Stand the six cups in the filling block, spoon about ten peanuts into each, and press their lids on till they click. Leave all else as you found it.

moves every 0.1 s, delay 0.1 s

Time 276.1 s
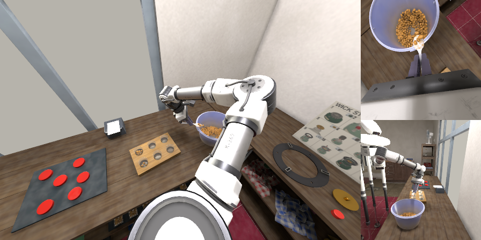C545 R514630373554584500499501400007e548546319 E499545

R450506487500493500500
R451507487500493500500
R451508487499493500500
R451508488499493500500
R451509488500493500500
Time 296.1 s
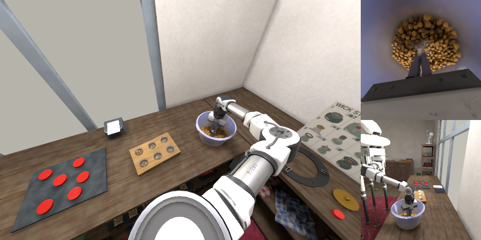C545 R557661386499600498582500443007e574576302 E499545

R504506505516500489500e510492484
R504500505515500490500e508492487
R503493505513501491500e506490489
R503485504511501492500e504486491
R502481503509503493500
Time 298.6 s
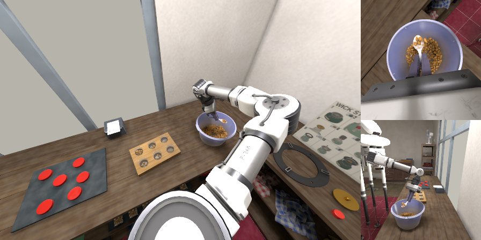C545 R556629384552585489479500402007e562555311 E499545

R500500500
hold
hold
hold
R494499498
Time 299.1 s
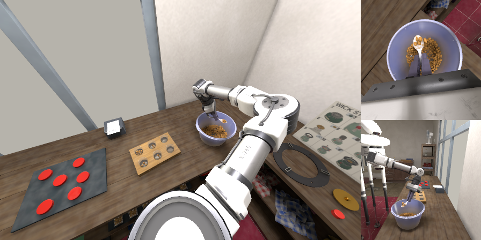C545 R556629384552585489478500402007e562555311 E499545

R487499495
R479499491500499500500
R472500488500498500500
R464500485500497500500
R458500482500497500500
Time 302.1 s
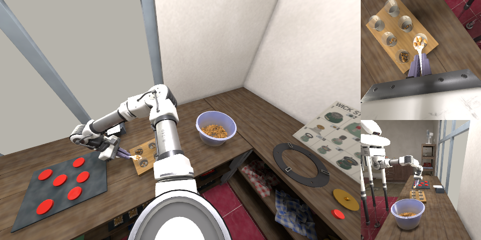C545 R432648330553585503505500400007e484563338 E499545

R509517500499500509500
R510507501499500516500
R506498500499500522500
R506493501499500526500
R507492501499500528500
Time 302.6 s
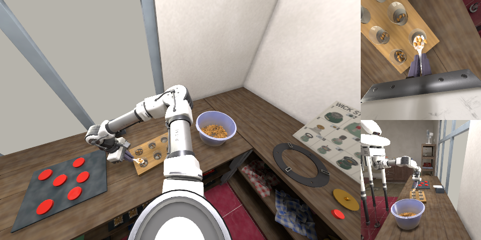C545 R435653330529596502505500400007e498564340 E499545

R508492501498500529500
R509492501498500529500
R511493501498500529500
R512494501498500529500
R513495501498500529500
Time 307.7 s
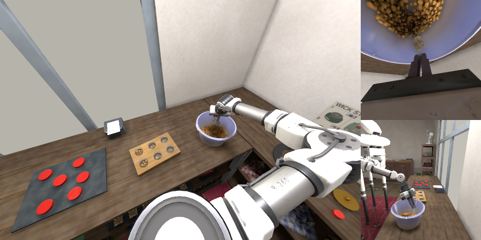C545 R558639399508585553401500514007e581559285 E499545

R499532503
R499527499
R499523496
R498519490499499500500
R498515484497499500500
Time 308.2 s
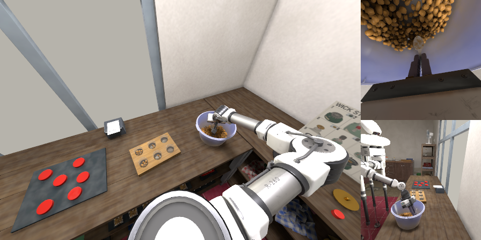C545 R557653399507584554401500514007e581569288 E499545

R497510477493500501500
R496505473488500502500
R496504474484500502500
R497504478481500502500
R497506484480500503500
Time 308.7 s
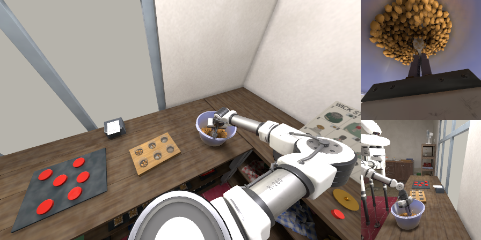C545 R556658387505593537401500514007e582568287 E499545

R498506488480500503500
R498507490479500503500
R498508491479500503500
R498508493480500503500
R498507493480500503500
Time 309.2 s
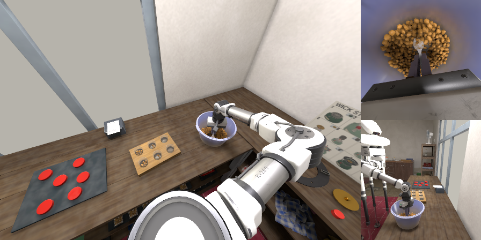C545 R555661381500600498401500514007e575570300 E499545

R499503494481500502500
R499498494482500502500
R500489495485499502500
R500482496488498502500
R501481498491493500500
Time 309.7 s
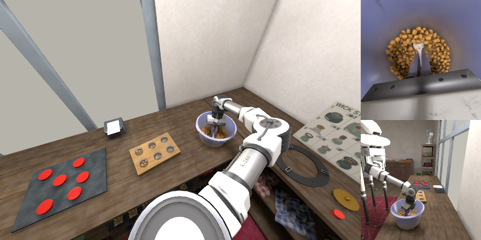C545 R555659378496596471401500513007e568574309 E499545

R502484500494487499500
R502486502496483499500
R503487503497481500500
R503488503497481500500
R503489502496481499500
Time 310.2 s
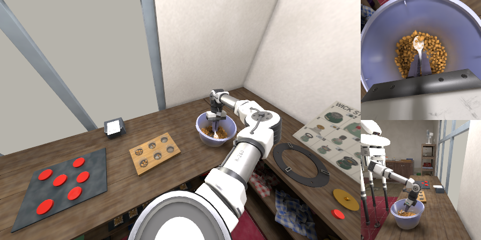C545 R556651379506593463401501486007e563571314 E499545

R503488503497481499500
R503488503497480499500
R502488503497480499500
R501488503497481499500
R501487503498481499500
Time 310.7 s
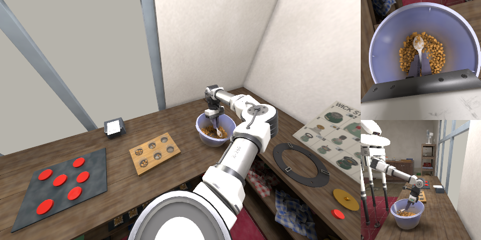C545 R557645380521590462412501452007e560567317 E499545

R500488502498481498500
R499487502498481498500
R499488503498480498500
R499488503499480498500
R499488503499481498500
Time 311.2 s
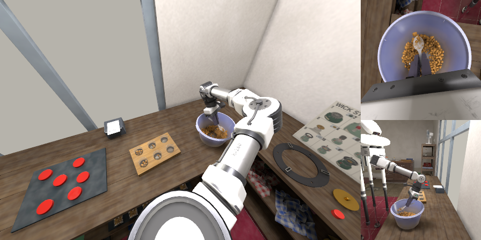C545 R557638382537588470435501424007e559560316 E499545

R499487503499481498500
R498487503498481498500
R498487503498481498500
R498488503499482498500
R499491503499485499500
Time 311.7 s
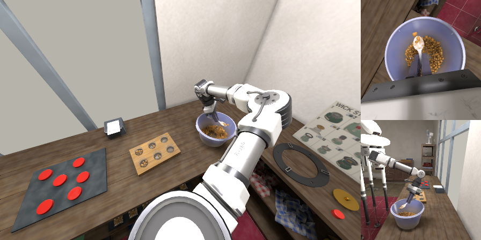C545 R556632383549586482465501406007e559553314 E499545

R499494502499490499500
R499496501500495499500
R500498501500498500500
R500499500500499500500
hold
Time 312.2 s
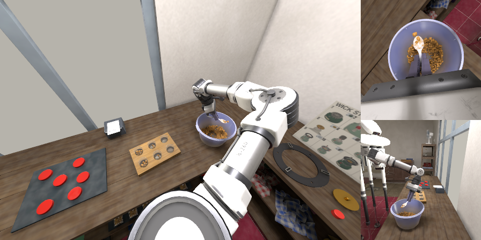C545 R556629384552585488478500403007e559550312 E499545

R500500500
hold
hold
R493500499500499500500
R485500498500498500500
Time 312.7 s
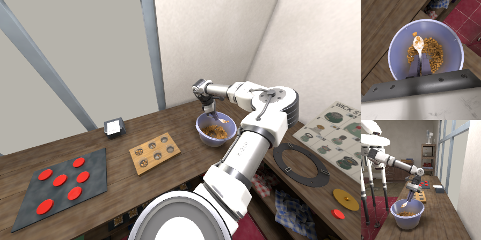C545 R555629384552585489478500402007e559550312 E499545

R476499496500497500500
R469499495500496499500
R460500494500495499500
R453500493500495499500
R450501493500495499500
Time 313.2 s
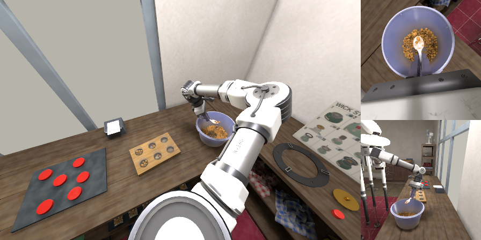C545 R539629381553584492485501401007e556548314 E499545

R449502493499494499500
R449504492499494499500
R449506492500494500500
R449507492500494500500
R449507492500494499500
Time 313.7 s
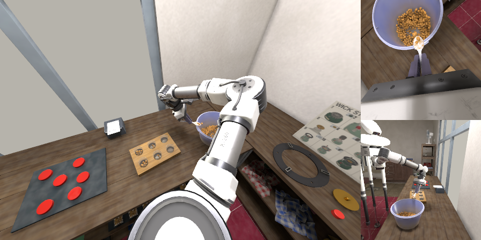C545 R513631377555583498496500400007e545548322 E499545

R450508492500494499500
R450510492500494499500
R450511492500494499500
R450512493500494499500
R451513493500494500500
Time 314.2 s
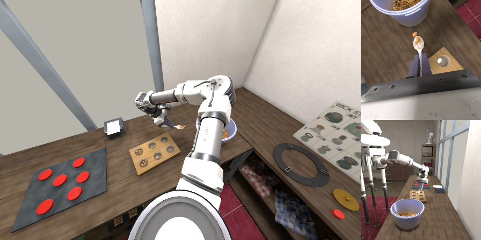C545 R483636373557582505508500400007e525553334 E499545

R451514493500493500500
R452515492500493499500
R454515493500494499500
R461517494500495500500
R471519496500496501500
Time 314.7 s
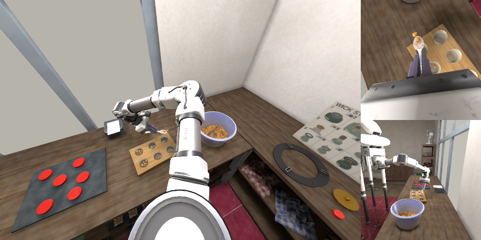C545 R461643369557581510518500402007e509559338 E499545

R488522499500497503500
R503522502499499505500
R509515504498503510500
R508506505498506515500
R507499505497509521500
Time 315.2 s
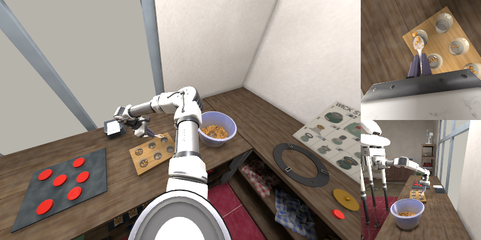C545 R458653370548587509518500402007e507566340 E499545

R507495506497511525500
R508493506498513527500
R510492506499513528500
R511493505500512528500
R512493504502512527500
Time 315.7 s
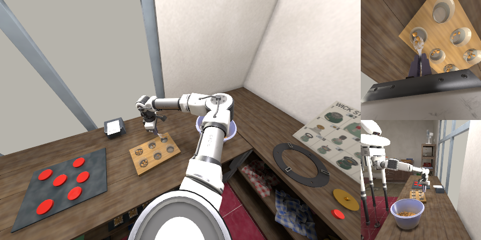C545 R462650372505600500497500400007e534568333 E499545

R512495503503513527500
R512495502504513527500
R512496500505512527500e549537458
R512498499507512527500
R512500498508512526500
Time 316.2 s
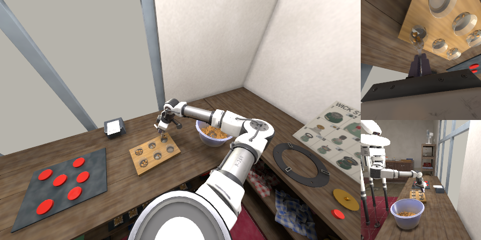C545 R468647373459590511474500403007e563581315 E499545

R512500498509512526500
R511501497510512525500
R511502495511513525500
R510503494512512524500
R510503494513511523500
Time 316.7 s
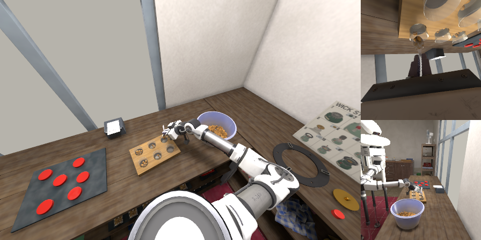C545 R474647371429559538453500412007e578606286 E499545

R508504494512510519500
R505504495510509515500
R503503496507506511500
R502502498505504507500
R501501499503502504500
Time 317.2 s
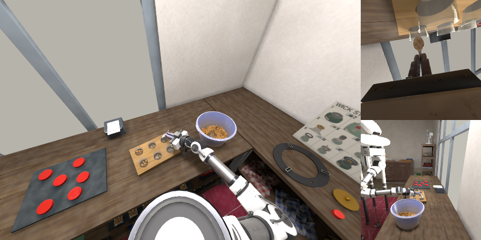C545 R478649369424527559439500421007e574630260 E499545

hold
hold
R501501500
hold
hold
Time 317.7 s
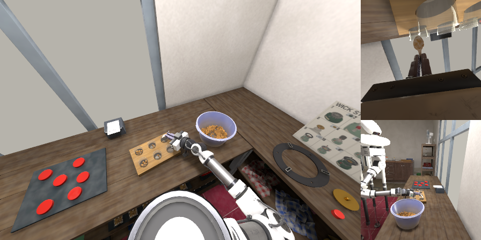C545 R478649369424526559439500421007e573631258 E499545

R499493501498499497500
R499486502496497494500
R499478503493494490500
R502473503492492488500
R513470504492488487500e513458529
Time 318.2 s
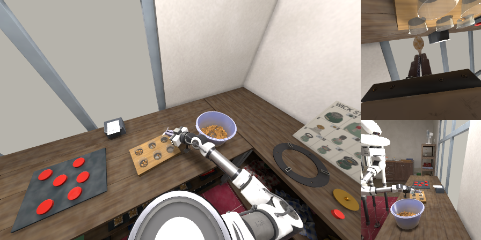C545 R478642370423538552444500417007e577622265 E499545

R525470504493485488500e509464522
R536469505494482488500e507468519
R542470505495480488500
R547473505495479487500
R550476506496480487500
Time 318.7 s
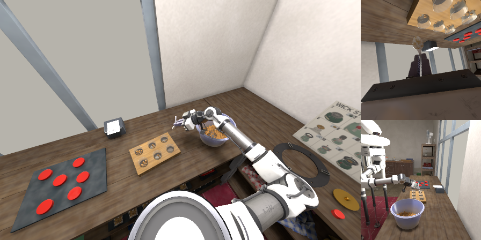C545 R494627372424560524471500404006e582603278 E499545

R552481507498480487500
R554486507499479486500
R557492508499479486500
R558497509500480486500
R559504510501480486500
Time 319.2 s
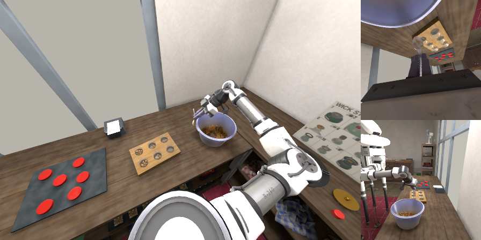C545 R522618376437578496508501400006e581586290 E499545

R556512509502481486500
R543526506502484489500
R527538503502488493500
R508546499500493498500
R495545496
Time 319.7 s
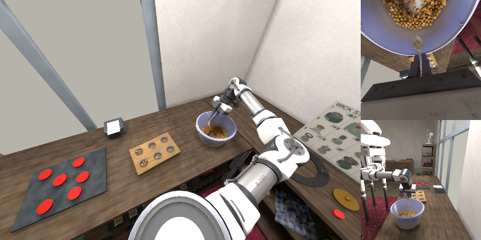C545 R543629379454587483535501406006e576582299 E499545

R491541496499500501500
R494535497
R498531499
R500527500
R503524501
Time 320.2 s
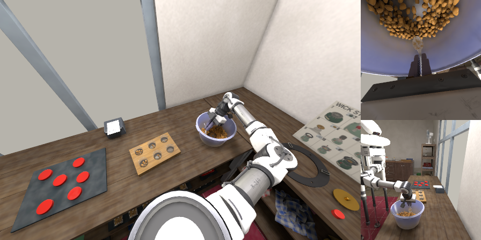C545 R541649378453587482536500407006e575594298 E499545

R507520503
R513515505501500497500
R519510507502500494500
R524506509504500490500
R525504510506500486500
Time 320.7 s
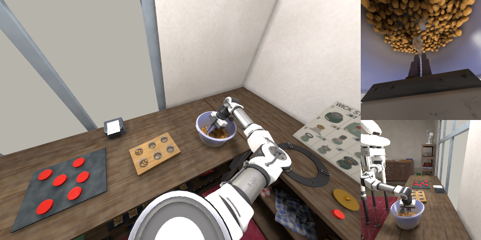C545 R547656380458589483536500407006e574596300 E499545

R522504509507500483500
R517505507507500482500
R512505505507500482500
R509506504507500482500
R508506503507500481500
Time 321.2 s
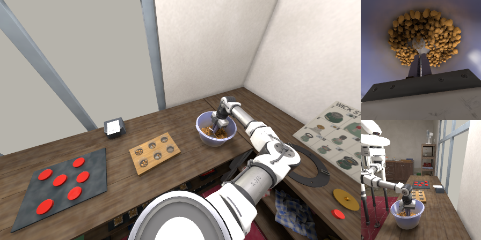C545 R556659384487599495536500407006e576590298 E499545

R507506503508500481500
R506506503508500482500
R506505502507500482500
R505499502506500483500
R505492503506500485500
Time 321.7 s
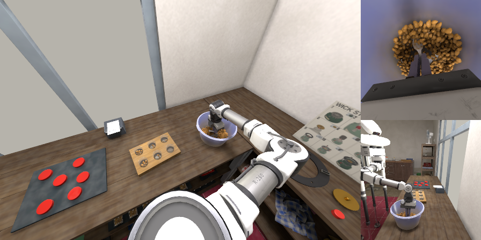C545 R560662385523597509536500407006e577582298 E499545

R504485502505501488500
R503480500503503490500
R500476499502508491500
R498474497502513492500
R496473497502516493500
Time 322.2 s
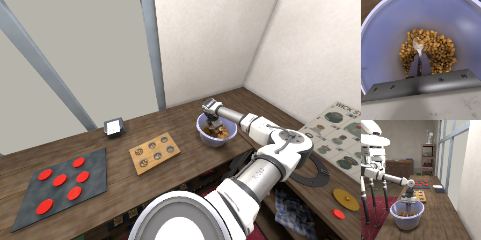C545 R561652385540591512529500404006e576576299 E499545

R495472496501518493500
R494472497500518493500
R494472498500518494500
R493472499500518494500
R493472499499517494500e483482516
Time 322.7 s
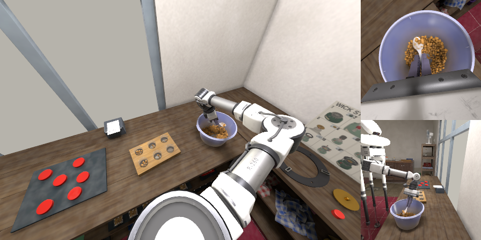C545 R558638384552585499497500400006e570568306 E499545

R494478499499514495500e484482514
R496485499500510497500e488484509
R498492500500505499500e493492505
R499496500499502499500
hold
